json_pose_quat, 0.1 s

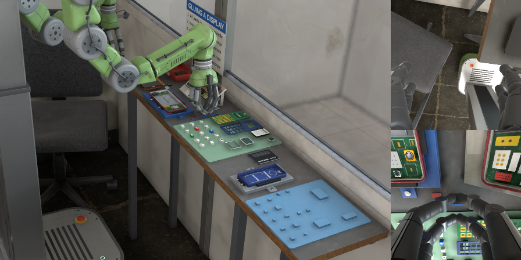R 500 -202 25, 0 -16 -99, 100 2 0, 0, tips 19 -6 146, 18 7 146, -18 6 146, -18 -5 146. L 352 314 78, 0 0 -100, 12 -99 0, 126, tips 18 74 147, 18 -74 147, -18 -74 147, -18 74 147. Base. Camera -405 -1746 961, 43 76 -49, 88 -47 5
{"right": {"position": [0.500, -0.202, 0.025], "rotation": [0.056, 0.699, 0.711, -0.054], "gripper": 0.000, "thumb": [0.019, -0.006, 0.146], "index": [0.018, 0.007, 0.146], "middle": [-0.018, 0.006, 0.146], "ring": [-0.018, -0.005, 0.146]}, "left": {"position": [0.352, 0.314, 0.078], "rotation": [0.001, 0.998, 0.058, 0.000], "gripper": 0.126, "thumb": [0.018, 0.074, 0.147], "index": [0.018, -0.074, 0.147], "middle": [-0.018, -0.074, 0.147], "ring": [-0.018, 0.074, 0.147]}, "base": [0.000, 0.000, 0.000]}

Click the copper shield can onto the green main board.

{"right": {"position": [0.500, -0.201, 0.030], "thumb": [0.018, 0.008, 0.139], "index": [0.018, -0.016, 0.134], "middle": [-0.018, -0.014, 0.134], "ring": [-0.018, 0.017, 0.134]}}
